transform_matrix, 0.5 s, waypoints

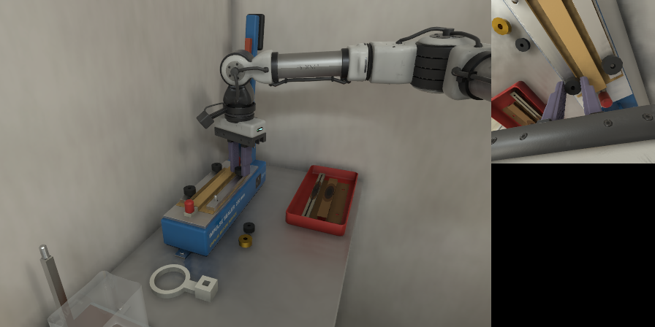R 827 -60 98, 0 0 -100, 100 7 0, 24. Base. Camera 345 406 428, 64 -64 -43, -71 -71 0
matrix: -0.066 0.998 -0.001 0.827 0.998 0.066 -0.004 -0.060 -0.004 -0.001 -1.000 0.098; gripper: 0.024
base: 0.000 0.000 0.000

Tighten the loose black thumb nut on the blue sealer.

matrix: 0.916 0.401 0.005 0.828 0.401 -0.916 -0.002 -0.059 0.003 0.004 -1.000 0.097; gripper: 0.014
